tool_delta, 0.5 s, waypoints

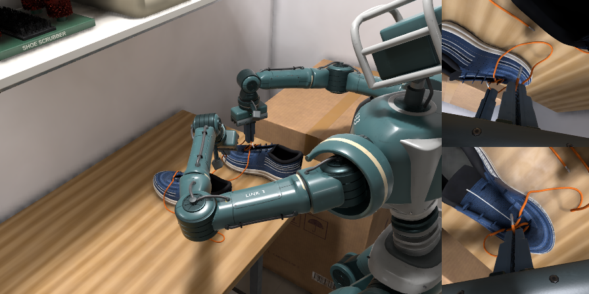R 72 802 1188, 2 100 -2, -90 1 -43, 2. L -7 765 1068, 22 80 56, -96 9 24, 3. Base. Camera 919, -2 57 82, 100 3 0

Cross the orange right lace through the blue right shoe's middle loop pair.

R506500508500501496498 L500500500500500500497 B500500500
